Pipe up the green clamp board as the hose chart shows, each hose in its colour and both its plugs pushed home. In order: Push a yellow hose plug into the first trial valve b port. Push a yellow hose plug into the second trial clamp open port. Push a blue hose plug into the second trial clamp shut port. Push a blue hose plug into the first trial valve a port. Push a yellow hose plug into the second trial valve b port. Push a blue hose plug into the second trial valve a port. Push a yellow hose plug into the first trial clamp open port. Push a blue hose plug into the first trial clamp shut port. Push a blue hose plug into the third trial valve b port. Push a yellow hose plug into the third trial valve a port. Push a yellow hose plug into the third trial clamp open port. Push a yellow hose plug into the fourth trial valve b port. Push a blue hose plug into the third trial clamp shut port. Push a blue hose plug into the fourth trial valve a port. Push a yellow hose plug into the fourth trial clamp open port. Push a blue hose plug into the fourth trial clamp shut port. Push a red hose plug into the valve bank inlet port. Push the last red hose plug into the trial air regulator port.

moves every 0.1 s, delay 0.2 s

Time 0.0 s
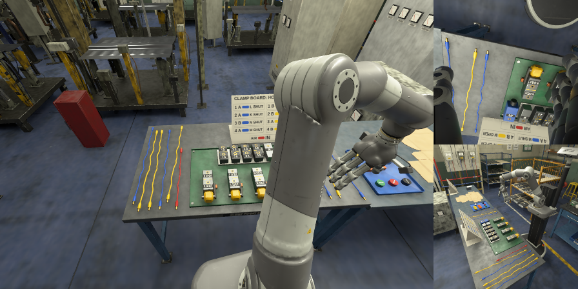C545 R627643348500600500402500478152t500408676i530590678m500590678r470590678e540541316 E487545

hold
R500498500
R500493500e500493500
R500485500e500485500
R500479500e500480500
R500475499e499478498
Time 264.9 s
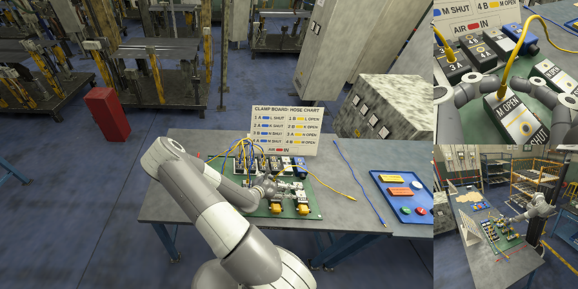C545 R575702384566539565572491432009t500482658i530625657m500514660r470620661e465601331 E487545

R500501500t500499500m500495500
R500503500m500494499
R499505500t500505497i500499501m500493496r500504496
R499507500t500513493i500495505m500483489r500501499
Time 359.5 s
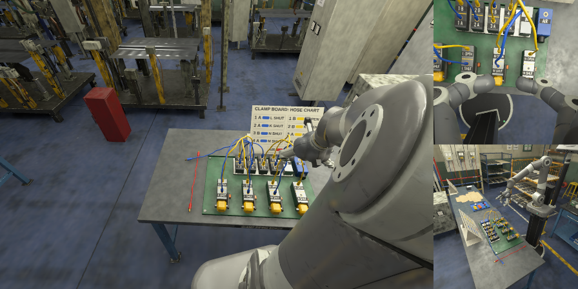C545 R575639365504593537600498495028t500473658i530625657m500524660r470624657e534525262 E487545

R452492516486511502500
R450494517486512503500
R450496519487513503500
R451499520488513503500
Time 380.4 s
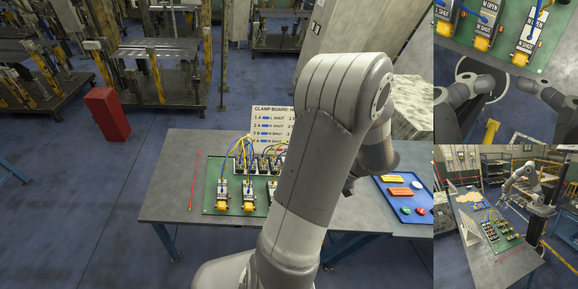C545 R595669346482598513597514521027t500474658i530625657m500524660r470625657e540534302 E487545

R446498500489507499500e477494486
R446500500491506499500e481496488
R447501500492506499500
R447502500494505499500
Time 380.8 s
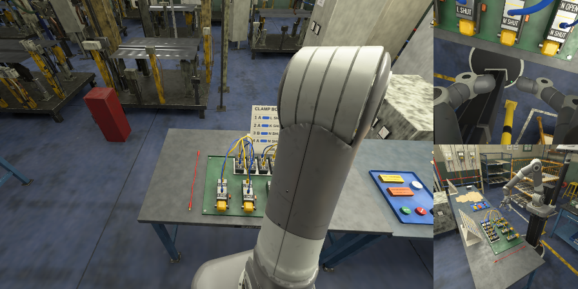C545 R572667345486599497599514507027t500474658i530625657m500524660r470625657e531530294 E487545

R447503501495505500500
R447504500496504500500
R447505501497503499500
R448506501499503499500
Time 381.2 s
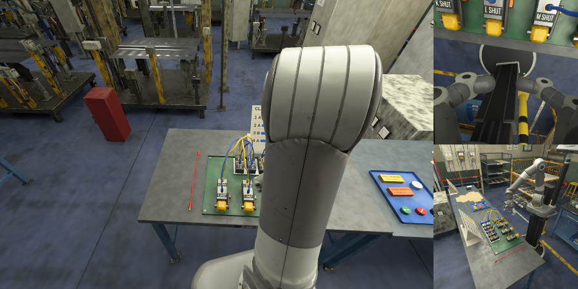C545 R548668345487599489599512498027t500474658i530625657m500524660r470625657e525529290 E487545

R447507501499502499500
R448507502500501499500
R448508503501501498500
R448509503501500498500
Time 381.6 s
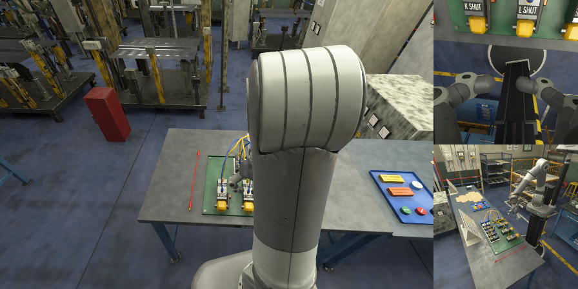C545 R525671346490599487599509494027t500474658i530625657m500524660r470625657e518530289 E487545

R448509503501499498500
R449511504502498499500
R450512504503498498500
R450514505503497498500
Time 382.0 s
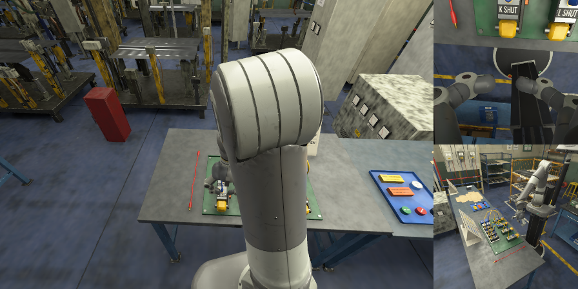C545 R502675348494599488600505494027t500474658i530625657m500524660r470625657e508532291 E487545

R449516506503496498500
R451519508503494497500
R454522510503492497500e460521507
R460529512503489497500
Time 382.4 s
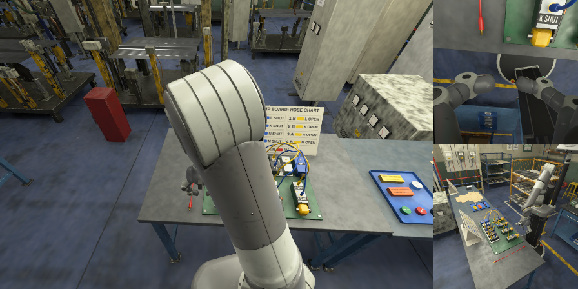C545 R480682350499600492600501500027t500474658i530625657m500524660r470625657e493538294 E487545

R468535515503487497500
R481539517502486498500
R493540517501486498500
R502536513501490499500
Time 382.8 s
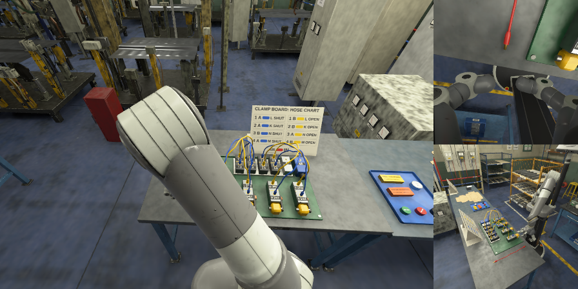C545 R464695356506600495598495517027t500474658i530625657m500524660r470625657e477551301 E487545

R506531509501493500500
R507524506501495500500
R506518503
R503510501
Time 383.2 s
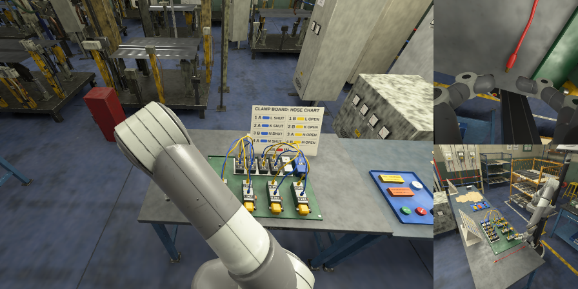C545 R463709360509600497595492530027t500474658i530625657m500524660r470625657e472559308 E487545

R502503500
hold
hold
R502508500500501500500
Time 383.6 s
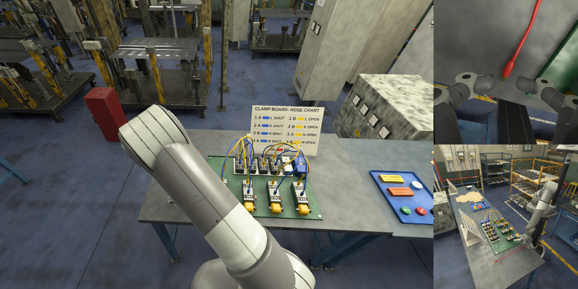C545 R465714361509600497594492532027t500474658i530625657m500524660r470625657e472562311 E487545

R503517500500502501500
R503521499500503501500
R504522498499503501500r500498502
R506522497499503503500r500496504
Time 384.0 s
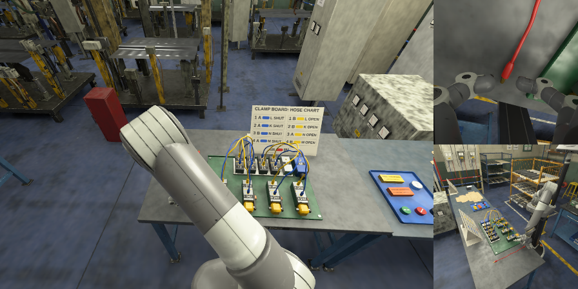C545 R465718361509600498595492530027t500474658i530625657m500524660r470630652e469566312 E487545

R508520497499503506500r500493507
R508516497r500490510
R509513497r500488513
R509511497497503511500r500486514
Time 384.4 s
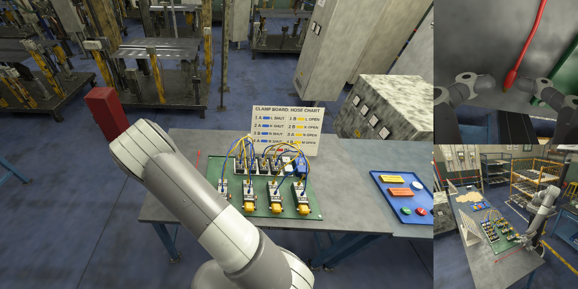C545 R465723362517599499595484528027t500474658i530625657m500524660r470635646e463572310 E487545

Rr500484516
Rr500482517
R508510496t500504500m500496500r500483516
Rt500505500m500495500r500488513
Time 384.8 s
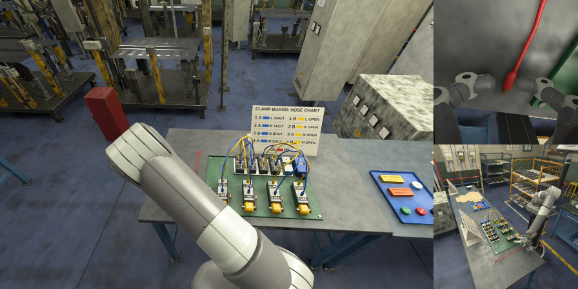C545 R465723362518598499595483528027t500474658i530625657m500524660r470635646e463572310 E487545

Rm500495500r500490510
Rt500504500m500495500
Rt500503500m500495500
Rt500503500m500495500
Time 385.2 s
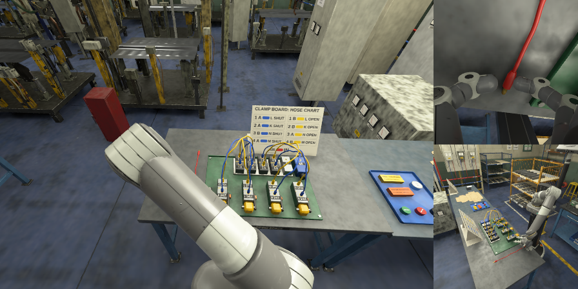C545 R465723362518598499595483528018t500478658i530625657m500519660r470635646e463572310 E487545

Rt500504500m500495500
Rt500504500m500495500
R508511496t500504499m500495500
Rt500505499m500495500
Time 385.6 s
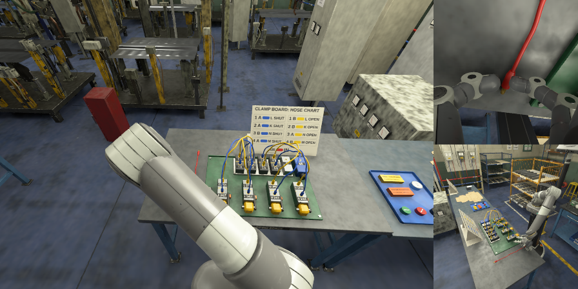C545 R465723362518598499595483528009t500481658i530625657m500513660r470635646e463572310 E487545

Rm500495500
Rt500504500
Rt500504500
Rt500505500
